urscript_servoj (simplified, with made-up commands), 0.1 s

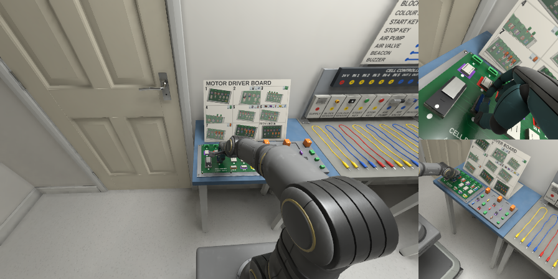R joints -8 0 -1 124 11 17 4, 478 81 29, 3 20 -98, 100 -5 2, 6, tips 15 26 90, 16 51 91, 5 37 57. Torso joints 371. Base. Camera 21 153 550, 74 -5 -67, -6 -100 0
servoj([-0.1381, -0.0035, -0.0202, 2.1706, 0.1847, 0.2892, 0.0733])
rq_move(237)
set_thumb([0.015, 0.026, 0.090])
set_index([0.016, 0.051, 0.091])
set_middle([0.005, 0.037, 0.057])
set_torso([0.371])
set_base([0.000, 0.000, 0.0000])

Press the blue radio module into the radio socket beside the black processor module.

servoj([-0.1390, 0.0129, -0.0188, 2.1833, 0.1969, 0.2642, 0.0606])
rq_move(255)
set_thumb([0.014, 0.028, 0.089])
set_index([0.016, 0.047, 0.090])
set_middle([0.005, 0.037, 0.058])
set_base([0.000, 0.000, -0.0001])
